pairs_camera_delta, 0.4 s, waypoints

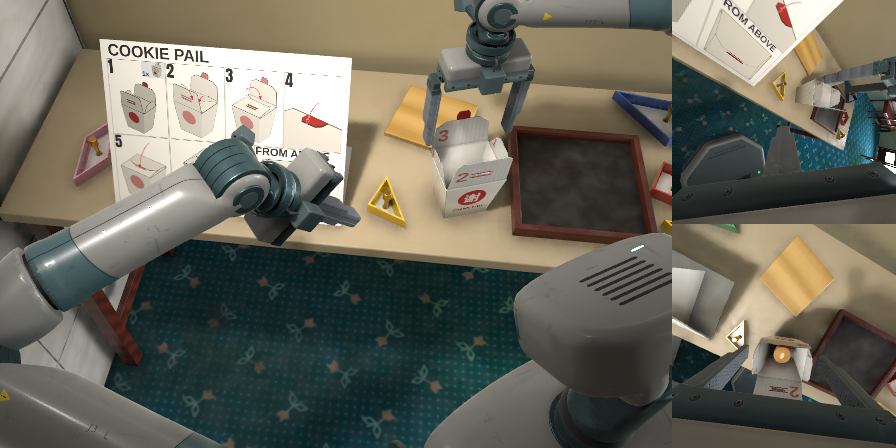R 222 -159 1093, 0 57 82, 98 -17 12, 128. L 19 -11 954, 53 16 83, 66 -69 -29, 0. Base. Camera 973, 0 -57 -82

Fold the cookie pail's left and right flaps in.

R: position x=+0 y=+0 z=+1 rotation rx=-0.3 ry=+0.0 rz=+0.0 grip=+1 | L: position x=+120 y=-9 z=+5 rotation rx=+9.0 ry=+11.4 rz=-9.7 | base forward=+0 left=+0 turn_left=+0.0
